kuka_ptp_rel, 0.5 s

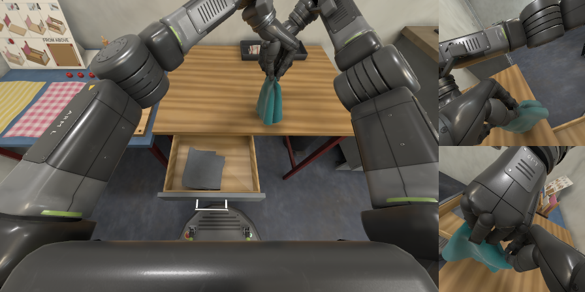R joints 96 16 -60 27 100 -104 -67, 611 -177 961, -22 -4 -98, 4 100 -5, 0, tips 16 37 124, 23 50 126, 4 49 125, -13 47 122, -28 49 110. L joints 100 -8 -72 42 112 -77 -33, 521 -175 1004, -22 -7 -97, -5 100 -6, 0, tips 14 -34 125, 22 -48 125, 4 -50 126, -13 -47 121, -28 -48 109. Torso joints 220. Base. Head 0 54. Camera 122 -2 1288, 48 0 -87, 0 -100 0

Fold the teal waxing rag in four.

R: PTP_REL {A1 -2.41, A2 -3.51, A3 -1.46, A4 3.71, A5 -3.55, A6 4.63, A7 3.11}
L: PTP_REL {A1 -7.20, A2 11.87, A3 1.31, A4 16.26, A5 -2.19, A6 6.25, A7 0.93}
L: GRIP(0.0)
